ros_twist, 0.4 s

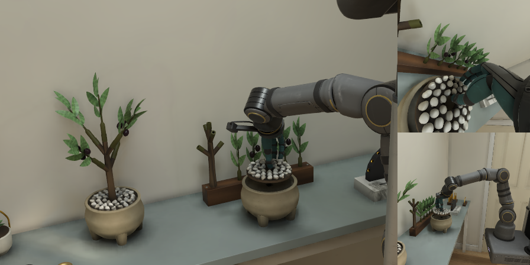R 516 14 135, 3 -4 -100, 65 -76 5, 36, tips 13 14 105, 18 62 105, 3 64 105. Base. Camera -599 711 728, 85 -38 -36, -44 -90 -7

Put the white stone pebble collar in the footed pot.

twist: {linear: {x: -0.001, y: 0.006, z: -0.034}, angular: {x: -0.12, y: -0.08, z: 0.00}}
gripper: {position: 0.021}
thumb: {thumb_x: -0.001, thumb_y: 0.002, thumb_z: 0.000}
index: {index_x: 0.002, index_y: 0.002, index_z: 0.002}
middle: {middle_x: 0.000, middle_y: 0.000, middle_z: 0.000}
cmd_vel: {linear: {x: 0.000, y: 0.000}, angular: {z: 0.000}}
